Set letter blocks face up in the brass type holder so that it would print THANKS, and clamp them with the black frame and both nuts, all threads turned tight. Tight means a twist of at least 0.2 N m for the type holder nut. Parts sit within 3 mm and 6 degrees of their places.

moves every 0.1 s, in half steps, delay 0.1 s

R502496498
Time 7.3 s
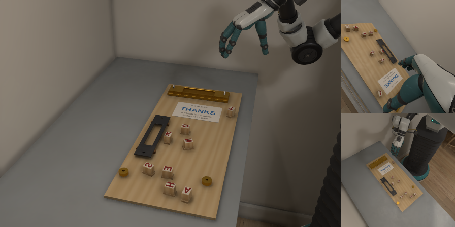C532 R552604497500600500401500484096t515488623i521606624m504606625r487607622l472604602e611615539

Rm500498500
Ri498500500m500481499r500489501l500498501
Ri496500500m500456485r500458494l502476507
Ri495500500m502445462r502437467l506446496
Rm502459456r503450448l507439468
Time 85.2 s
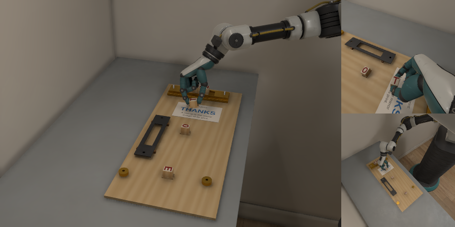C532 R518648508498588453406514530010t515529624i516562625m507544564r490542556l478541551e622588521

R498488522500568502500m500501499r500502499l500501499
R506488524500568502500
R514488528502570504500
R522490534502572504500
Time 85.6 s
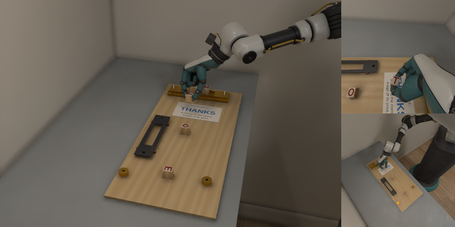C532 R517646514476588459429513569010t515529624i516562625m507545563r490543556l478542551e628589522

R532490540504576504500
R542490544504578506500
R552492548508580506500
R560496552510578506500
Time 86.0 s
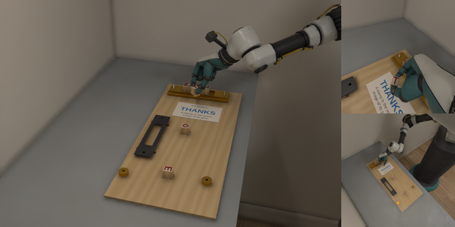C532 R524645523456588480474508596010t515529624i516562625m507545563r490543556l478542550e632590522

R564500554510574504500
R564502550510566502500
R552506540508552500500
R534508526506534500500
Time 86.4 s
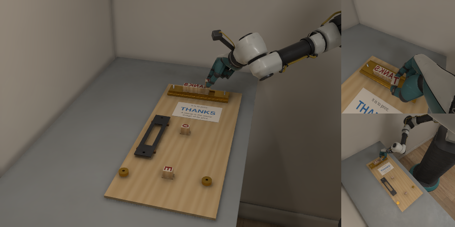C532 R536645534451587507518502598010t515529624i516562626m507545563r490543556l478542550e634594520

R518508512504516498500
R508502504502506498500
hold
hold
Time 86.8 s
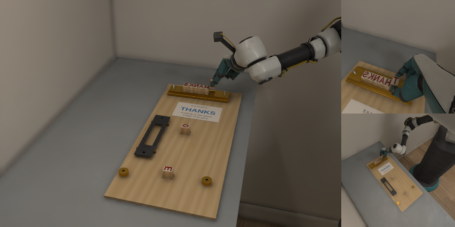C532 R538646537452587512525500597010t515529624i516562626m507545563r490543556l478542550e634597518

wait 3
R498498498
R496498498
hold
hold
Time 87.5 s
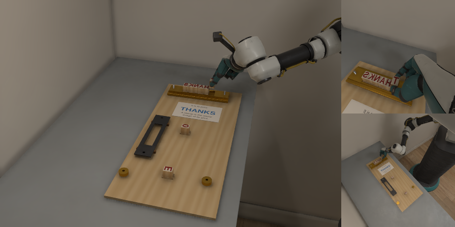C532 R538646537452587512525500597010t515529624i516562626m507545563r490543556l478542550e634597518

hold
R502506498500504500500
R504516498500508500500
R502524496
R498522498
